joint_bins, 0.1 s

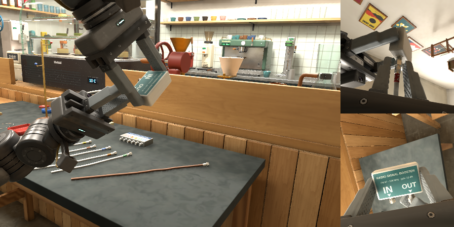R joints 143 0 -121 124 -69 9 117, 489 -136 294, 51 -30 -81, -85 0 -53, 69. L joints 15 -5 -23 109 -36 8 61, 480 -93 278, 30 -78 55, 87 -1 -49, 21. Torso joints 693. Camera 130 -407 352, 82 52 -23, 54 -84 4

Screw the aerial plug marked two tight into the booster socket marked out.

128 128 128 128 128 128 128 138 126 126 128 136 129 110 143 48 128
